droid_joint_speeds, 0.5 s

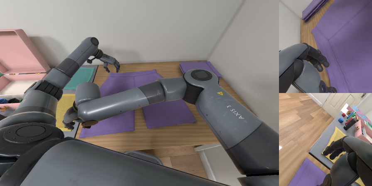R joints 89 0 -81 104 74 -47 13, 209 321 72, 0 1 -100, -36 93 1, 80, tips 17 -1 124, 28 95 125, 6 97 125, -17 95 121. L joints 40 58 -22 74 94 -78 -61, 641 362 50, 8 2 -100, -37 93 -1, 48, tips 17 -15 123, 26 -79 125, 6 -79 125, -16 -80 121. Torso joints 548. Base. Head 14 52. Camera 123 19 515, 60 15 -79, 24 -97 0

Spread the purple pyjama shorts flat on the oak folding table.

[-0.06, -0.03, -0.10, -0.04, -0.09, 0.07, 0.01, 0.38, 0.000, 0.022, 0.000, -0.003, -0.023, 0.000, 0.000, -0.016, 0.000, 0.001, -0.015, 0.000, 0.04, -0.04, -0.03, -0.09, 0.01, -0.05, 0.00, 0.49, 0.000, 0.000, 0.000, 0.000, 0.000, 0.000, 0.000, 0.000, 0.000, 0.000, 0.000, 0.000, 0.000, 0.000, 0.000, 0.000, 0.00, 0.00]
